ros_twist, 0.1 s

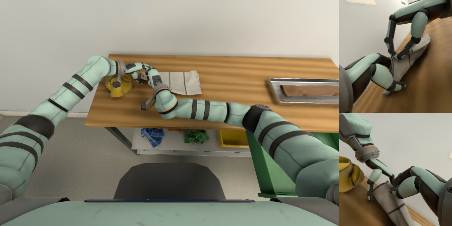R 541 94 920, 67 39 -64, 66 8 74, 0, tips 14 34 103, 18 47 105, 4 47 105. L 569 110 876, 6 -42 -90, -55 74 -38, 41, tips 12 -13 104, 18 -66 105, 3 -67 105. Base. Head 0 55. Camera 126 1 1355, 47 0 -88, 0 -100 0

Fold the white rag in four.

right_twist: {linear: {x: 0.000, y: 0.000, z: 0.000}, angular: {x: 0.00, y: 0.00, z: 0.00}}
right_gripper: {position: 0.000}
right_thumb: {thumb_x: 0.000, thumb_y: 0.000, thumb_z: 0.000}
right_index: {index_x: 0.000, index_y: 0.000, index_z: 0.000}
right_middle: {middle_x: 0.000, middle_y: 0.000, middle_z: 0.000}
left_twist: {linear: {x: 0.000, y: -0.011, z: 0.001}, angular: {x: 0.00, y: 0.00, z: 0.00}}
left_gripper: {position: 0.041}
left_thumb: {thumb_x: 0.000, thumb_y: 0.000, thumb_z: 0.000}
left_index: {index_x: 0.000, index_y: 0.000, index_z: 0.000}
left_middle: {middle_x: 0.000, middle_y: 0.000, middle_z: 0.000}
cmd_vel: {linear: {x: 0.000, y: 0.000}, angular: {z: 0.00}}
head: {pan: 0.00, tilt: 0.00}
